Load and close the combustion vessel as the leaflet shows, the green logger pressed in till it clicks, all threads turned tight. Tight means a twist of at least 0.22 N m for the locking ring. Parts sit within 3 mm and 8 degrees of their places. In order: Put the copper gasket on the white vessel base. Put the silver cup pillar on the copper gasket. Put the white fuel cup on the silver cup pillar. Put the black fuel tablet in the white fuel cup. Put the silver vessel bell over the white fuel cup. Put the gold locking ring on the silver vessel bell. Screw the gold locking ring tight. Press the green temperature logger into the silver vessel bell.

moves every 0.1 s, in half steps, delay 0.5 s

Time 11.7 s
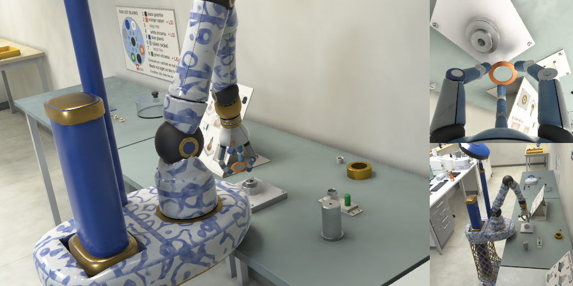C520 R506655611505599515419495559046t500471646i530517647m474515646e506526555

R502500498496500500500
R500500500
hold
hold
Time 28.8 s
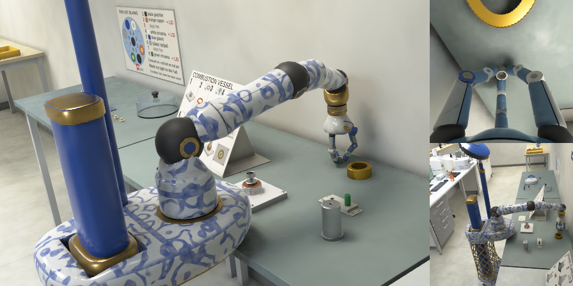C520 R583670647500600500402500520016t500484646i514508647m485508646e541584581

hold
R494484495504500498500
R485468489507500493500
R470462478515500487500
R455466470522500480500
R442464461524502478500e478386426
R434462457526502480500e457388437
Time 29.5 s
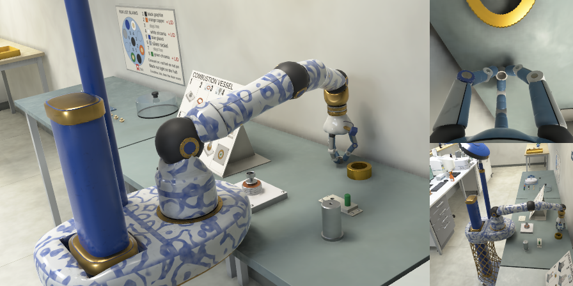C520 R582670647500600500402500520016t500484646i514508647m485508646e542582579

R426462454525500482500
R419462449521500484500
R415466447515500491500
R413472447512500497500
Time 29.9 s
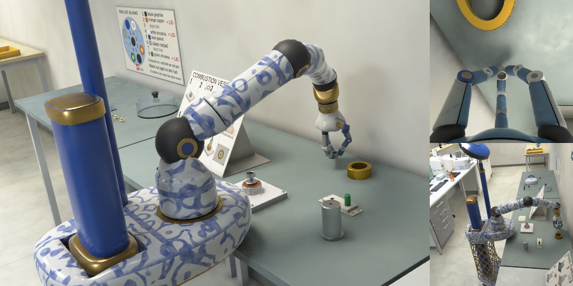C520 R575662642514598513403511521016t500484646i514508647m485508646e539559565

R413478449506500501500
R413482449500500504500
R415486447495502508500
R417490449489502513500
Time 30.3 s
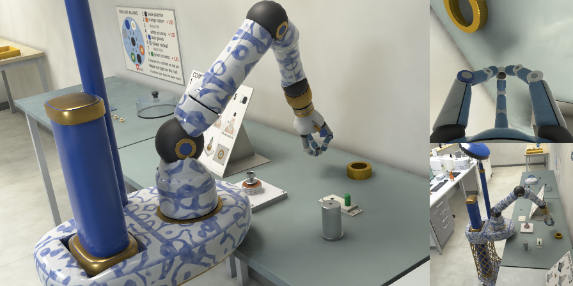C520 R559653632528591530405521525016t500484646i514508647m485508646e520535559

R420492451483500515500
R420494457476500520500
R428498462472500522500
R439502469472500524500
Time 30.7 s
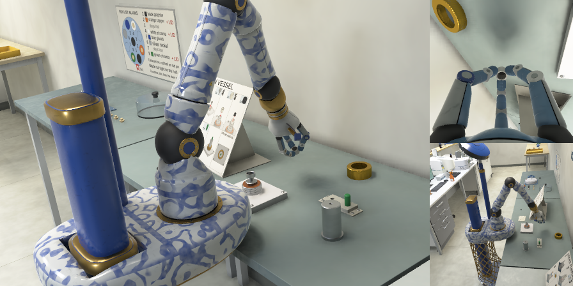C520 R540648621527590534405519526016t500484646i514508647m485508646e501524555

R448504474474500524500
R458504481478500520500
R473504488483500513500
R481504494489500509500
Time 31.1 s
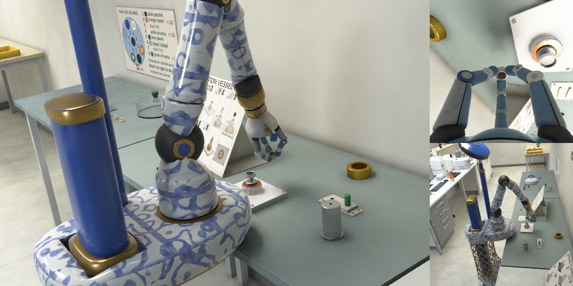C520 R523645609517596521404512526016t500484646i514508647m485508646e499521547

R490502497495500506500e520508500
hold
hold
hold
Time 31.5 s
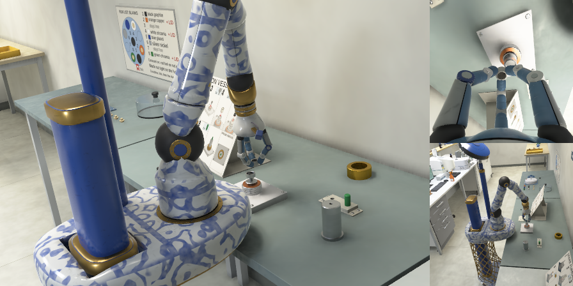C520 R512646603504600504403503525016t500484646i514508647m485508646e504523547

hold
hold
hold
hold
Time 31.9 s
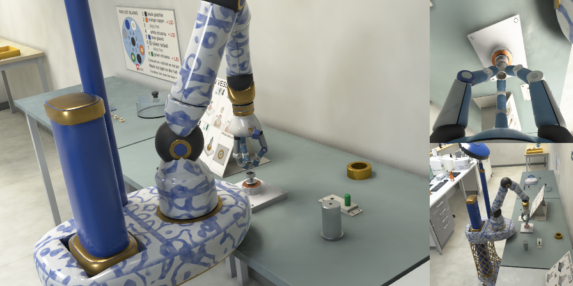C520 R510647602500600500403500525016t500484646i514508647m485508646e506524547

hold
R500508498496500498500
R498516498494500499500
R498516500
R500514500
R500512498
R500510500
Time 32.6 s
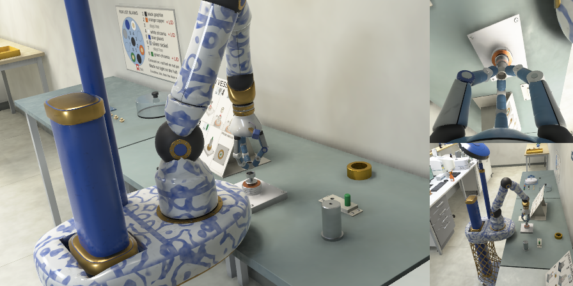C520 R510647602500600499403501525016t500484646i514508647m485508646e507524548

R500506500
hold
hold
hold
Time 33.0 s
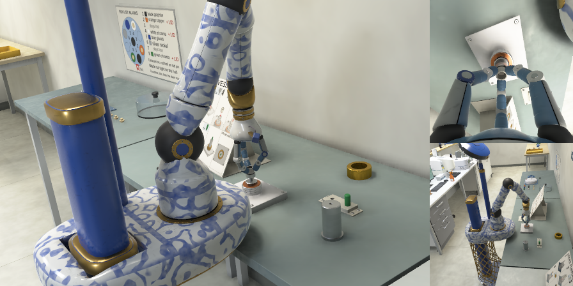C520 R510651602501600498403501525016t500484646i514508647m485508646e509526551

Rt500503499i496498498m503498499
Rt500499500i499500500m501500500
Ri501500500m499500500
Rt500498500i502501500m499501500
Rt500498500m498501500
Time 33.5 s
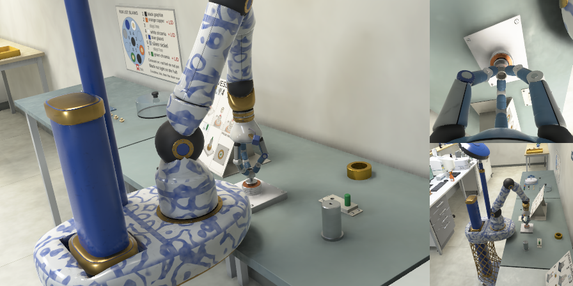C520 R510652602501600498403501525016t500484646i514508647m485508646e509526551

Rt500497500i502501500m498502500
Rt500496500i504502500m496502500
Rt500496500m497502500
hold
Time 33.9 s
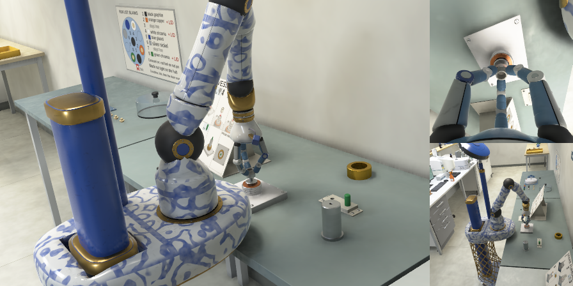C520 R510652602501600498403501525019t500483647i516509647m484509647e509526551

hold
hold
hold
Rt500497501i503502501m497502501
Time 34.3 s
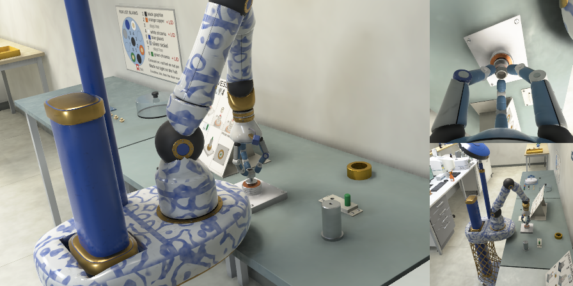C520 R510652602501600498403501525027t500478647i519511647m481511647e509526551

Rt500483504i515509504m485509504
Rt500466505i533519505m467519505
Rt500452500i541524500m457525500
Rt500459496i537522495m463521495
Rt500476495m478513494
Rt500488496
hold
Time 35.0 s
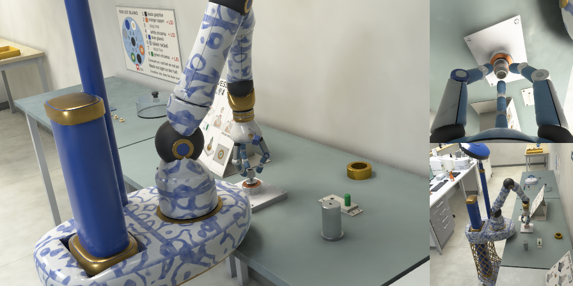C520 R510652602501600498403501525049t500467650i528516650m472516650e509526551

hold
Rt500499500
Rt500501501
R500488500t500510501i495497500m505497500
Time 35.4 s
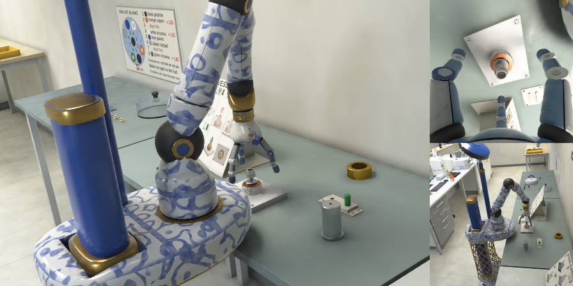C520 R510652602501600498403501525142t500421647i569540647m431540647e509526551

R500464502t500513500i490494500m510494500
R491460513506500497500t500511500i490494500m510494500
R475474532518500496500t500508500i491494500m510494500
R460488552528500496500t500506500i490494500m510494500
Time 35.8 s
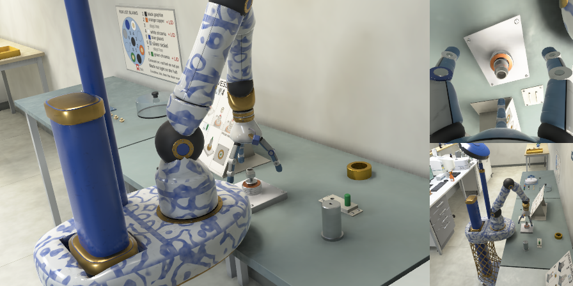C520 R510652602501600498403501525142t500417646i571541647m429541646e509526551

R451496564534500493500t500505500i490494500m510494500
R444502571536500495500t500505500i490495500m510494500
R436504578536500497500t500507500i490495500m510494500
R428506578532500501500t500508500i490494500m510494500
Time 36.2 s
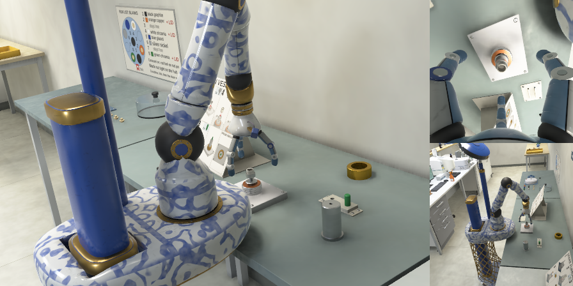C520 R508645604502600502403502525124t500430647i561535647m440535647e503523548

R420508575526500504500t500508499i490494499m510494498e450504554
R418510569519500506500t500508500i490494495m510494494e463510557
R417512567511500511500t500509500i490494491m511494490e473516559
R417514567507500511500t500509500i489494487m511494488e483522560
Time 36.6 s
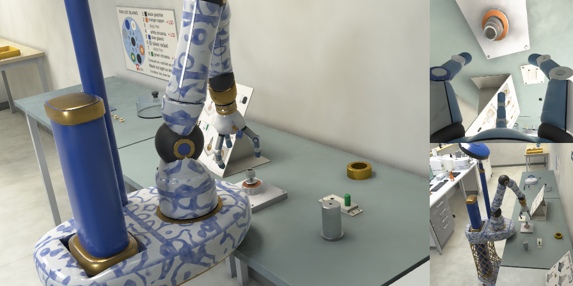C520 R498645620507596526403500526101t500437647i549528647m451528647e493521554

R417516565505498510500t500511496i490494491m510495492
R417516567501498508500t500512491i491495494m509495495
R418516569495500506500t500511488i491495498m508495498
R419522567486500505500t500512490i495497499m505497499
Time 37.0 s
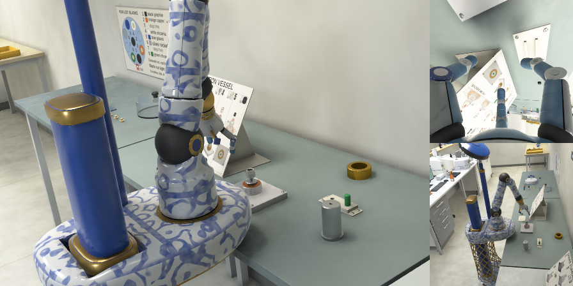C520 R480647636504591541404493525074t500447647i536521644m465520643e485523567

R419528567478500504500t500510494i496497500m504498500
R423532563472502500500t500508498
R429536556468502497500t500505499i498499500
R438536549468500497500t500504500
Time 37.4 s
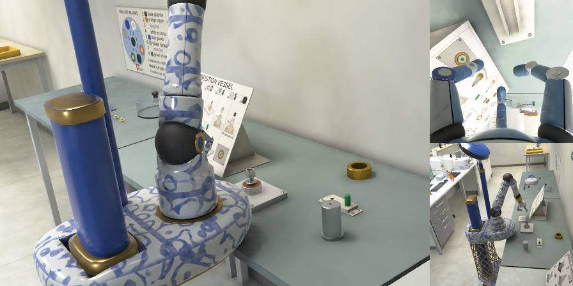C520 R462651651498591542404486525045t500462641i524514633m477514633e485531582

R451534540472500496500t500503500
R464526529478502496500t500504499i497499498m503498498
R476516520486502497500t500502500i499500500m500499500
R487510511494500499500t500501499i498499499m502499499
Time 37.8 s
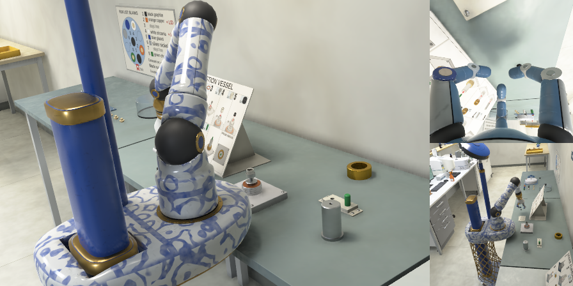C520 R445657664497597523405490528030t500474633i519511633m481511633e487550602

R496504504t500500501i501500501m499501501
R500500502500500500500
hold
R500500500
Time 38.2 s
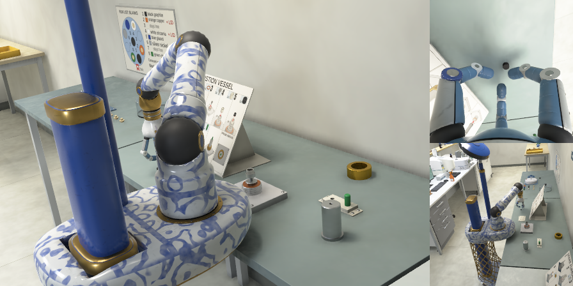C520 R434664672500600502405499530025t500478632i517510632m483510632e479567613

hold
hold
hold
hold
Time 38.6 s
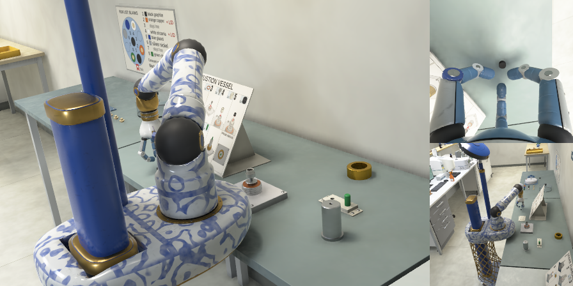C520 R433665673500600500404500530025t500479633i517510632m483510632e478568614

hold
R500514496
R499530492
R497534492
R500532496
R500524498
R502516500
R502508500
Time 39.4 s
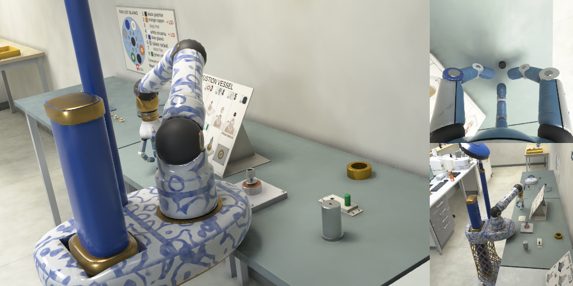C520 R433667672500600500405500530025t500479633i518510632m482511633e478569614

R500502500
hold
Rt500506500i496498500m504497500
hold
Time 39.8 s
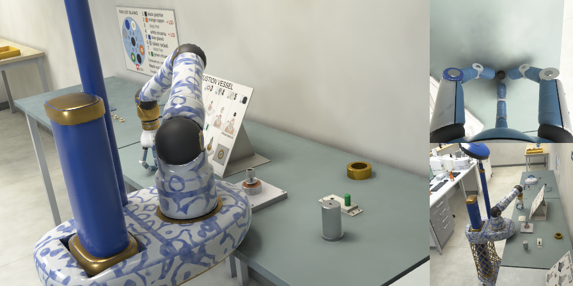C520 R433674671500600500405500530025t500479633i518510632m482511633e477572615

Ri496498500m504497500
Rt500504500i496498500m504498500
Rt500504500i496498500m504498500
Rt500504500i496497500m505498500
Rt500500499i499499499m502499499
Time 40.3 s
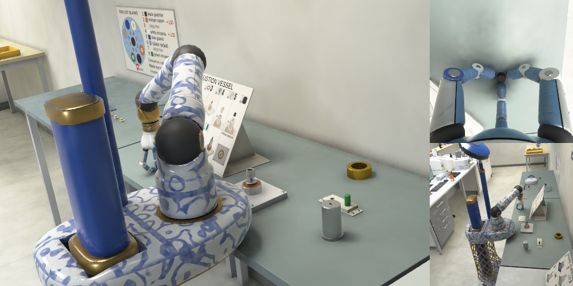C520 R433674671500600500405500530021t500482633i516509633m484509633e477572615

Rt500502497i496498496m504498496
Rt500503497i495498496m504497496
hold
Ri496498498
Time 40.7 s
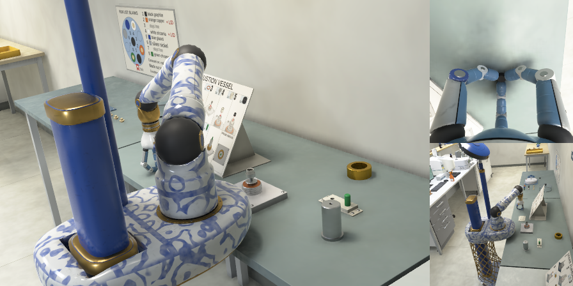C520 R433674671500600500405500530012t500487633i512507633m488507633e477572615

hold
hold
R500492500
R500484500
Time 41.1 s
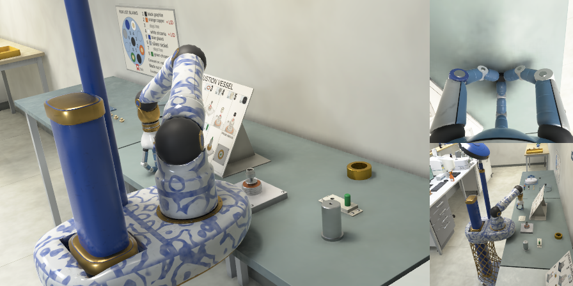C520 R433674671500600500405500530011t500487632i512507632m488506632e477572615

R506480496504500500500
R511478491508500501500
R523474482514500503500
R534472473522500504500
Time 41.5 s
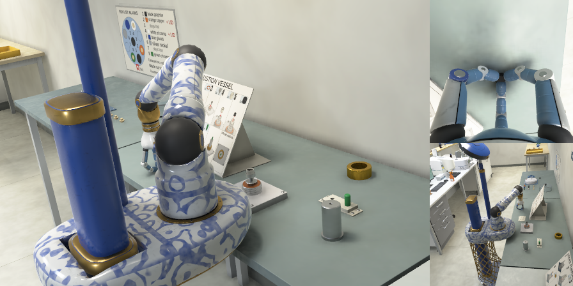C520 R433674671500600500405500530011t500487632i512507632m488506632e477572615

R549466462529502506500
R558460453533502505500e528404429
R566458446532500503500
R573460442528500502500
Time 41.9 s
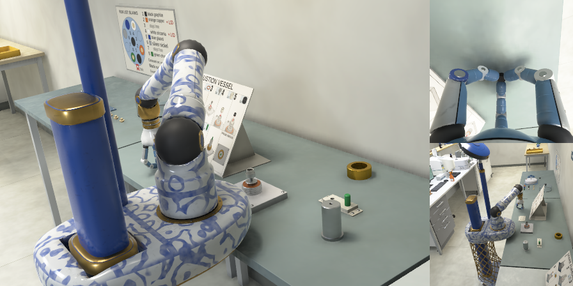C520 R435670670499600505405498530011t500487632i512507632m488506632e481564611

R575464439522502500500
R577470437516502499500
R579476437508502495500
R579482437501504494500
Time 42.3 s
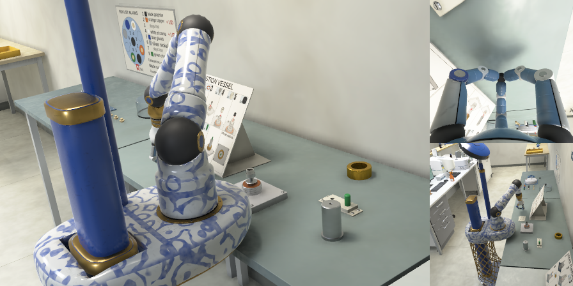C520 R446662662497596528405488529011t500487632i512507632m488506632e485543596

R581486437497506492500
R579486439495504490500
R562490451493502493500
R549494462492502495500e504490474
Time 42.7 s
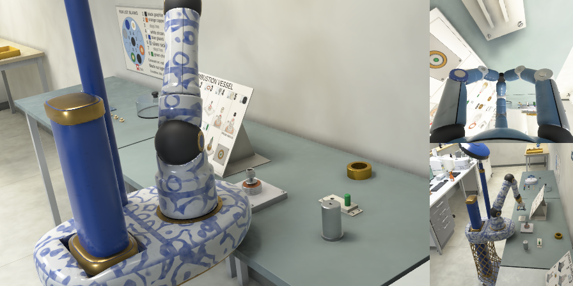C520 R463654649497590543405484527011t500487632i512507632m488506632e480528578

R543496468492502495500
R545496464490502497500
R548496454484502499500e555498463
R554496445480502500500
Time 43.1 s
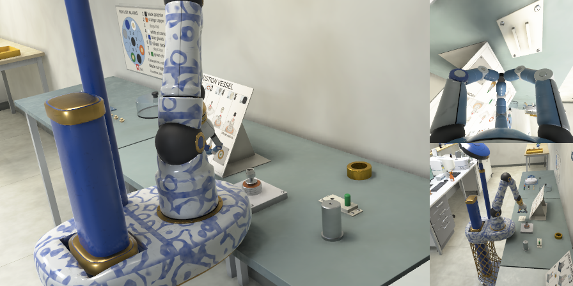C520 R481650636503591542405489530011t500487632i512507632m488506632e482523567

R555498439474502502500
R558500431468502505500
R556500431468500507500
R547502438470500507500
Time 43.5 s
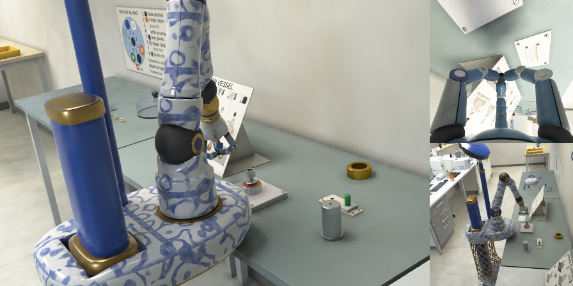C520 R491649627506593535406494533011t500487632i512507632m488506632e490521560

R534504455476500504500
R524504472484500503500
R515502485490500501500
hold
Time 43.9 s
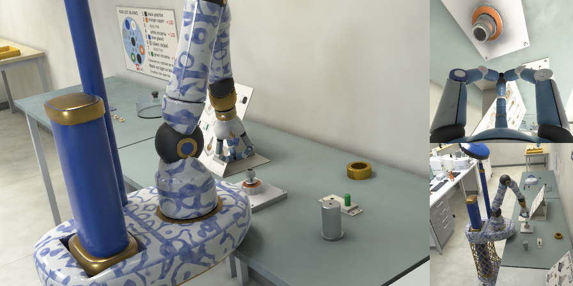C520 R503648612504599516406498535011t500487632i512507632m488506632e501523551

R502500498498500500500
hold
hold
hold
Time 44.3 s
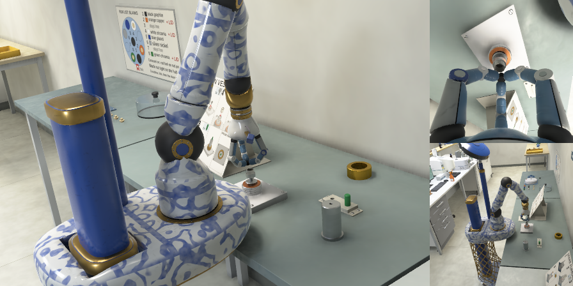C520 R509649603500600502406499535011t500487632i512507632m488506632e506524549

hold
hold
hold
R500508500
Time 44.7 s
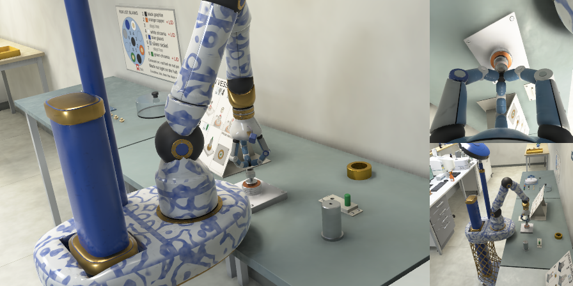C520 R510649602500600500406500535011t500487632i512507632m488506632e506524549

R500514500502500502500
R500514500
R500510498
Rt500502499i496497497m504499497
R500502500
hold
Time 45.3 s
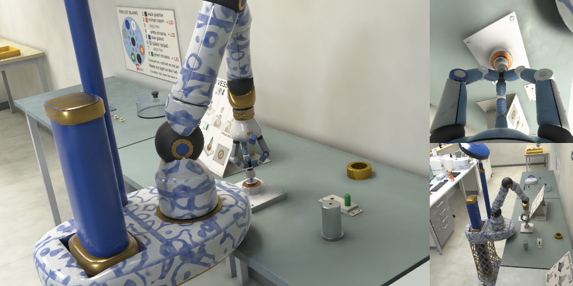C520 R510651602499600501406499534011t500487632i512507632m488506632e507525550

hold
hold
Rt500501499i498499498m502499499
Rt500500499i499500500m501500500
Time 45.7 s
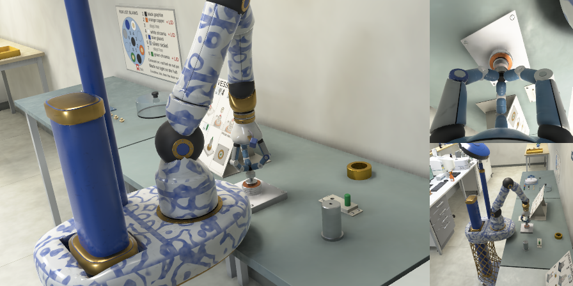C520 R510652602499600501406499535011t500487632i512506632m489507632e508526551

Rt500499500i501500500m499500500
Rt500498500i501501500m498501500
Rt500498500i502501499
Rt500497500i503502500m497502500
Rt500496500i504502500m497502500
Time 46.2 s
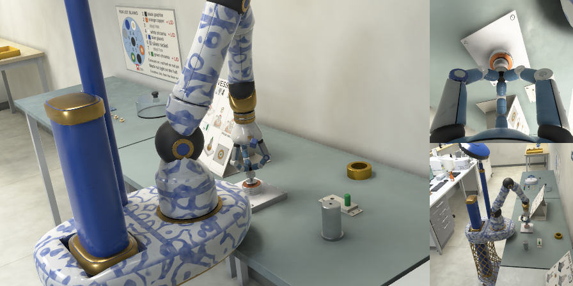C520 R510652602499600501406499535011t500486632i512506632m488507632e508526551

Rm497502500
Ri502501500
hold
hold
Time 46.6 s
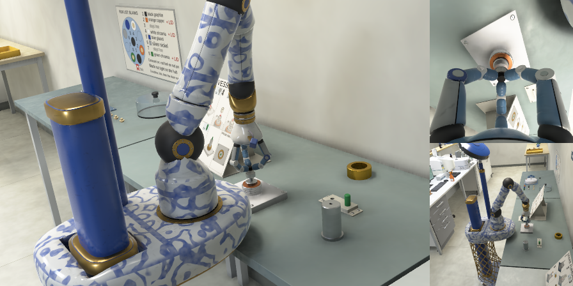C520 R510652602499600501406499535015t500484632i514507632m487508632e508526551

hold
R512482495504500498500t500494500i504503500m495503500
R529466491507500491500t500488502i509506501m490506501
R555464483513502483500t500486504i513508506m486508506
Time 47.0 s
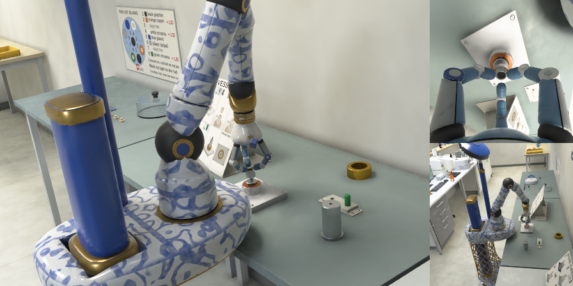C520 R510652602499600501406499535023t500481632i517509632m483510632e508526551

R581470479516502479500t500487506i512507507m488507507
R592474472518502476500
R596476468518502474500
R593476462514502475500t500498502
R590478454508502477500t500500501
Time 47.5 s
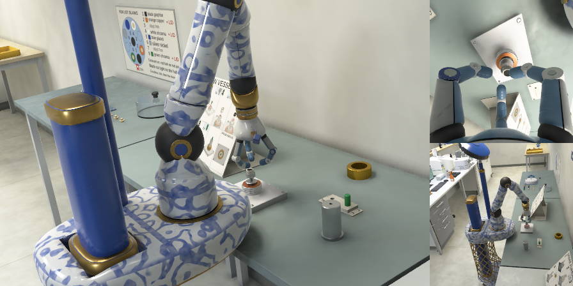C520 R517647601506600507406503535042t500470634i525514634m475515634e501522545

R583482441502504482500
R572488428499504486500
R555496413495504492500
R538502402490504499500
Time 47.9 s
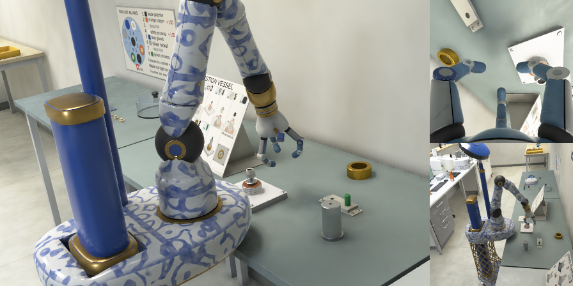C520 R538642594523595519408515537059t500462639i532518639m468519639e494519539

R519508396487504507500
R507514395485504515500
R499518398486504525500e523514440
R496520402485502531500e533520435
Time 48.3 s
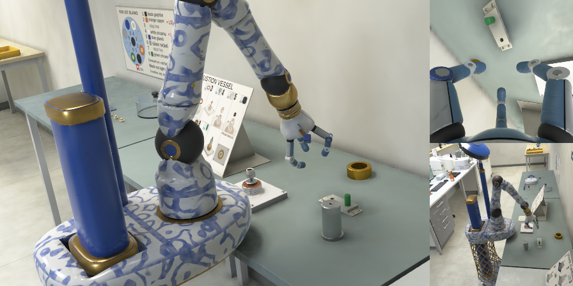C520 R554639579532593519411523539059t500462640i533519639m468519639e493519534

R495518414486502529500e536522447
R494518432488502525500
R496514454492502519500
R498508472493500513500
